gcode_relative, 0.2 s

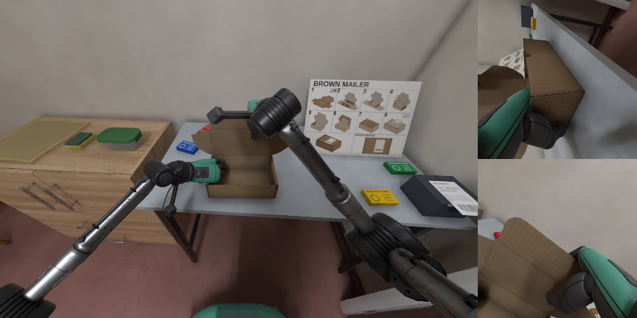R 564 -43 203, 38 0 -93, 93 1 38, 27, tips 15 25 124, 21 66 125, 4 67 125, -13 67 122, -28 68 109. L 543 95 21, 69 1 -72, -1 100 1, 3, tips 14 -37 124, 21 -55 124, 4 -55 123, -12 -56 121, -27 -58 109. Base. Head 0 34. Camera 155 0 469, 73 0 -69, 0 -100 0

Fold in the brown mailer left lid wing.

T1 G91 G1 X3.8 Y0.9 Z-4.4 A-0.1 B-2.6 C-0.1 S22.6
T1 M100 (thumb) 0.0 1.2 0.0
T2 G91 G1 X0.0 Y0.0 Z0.0 A0.0 B0.0 C0.0 S0.0
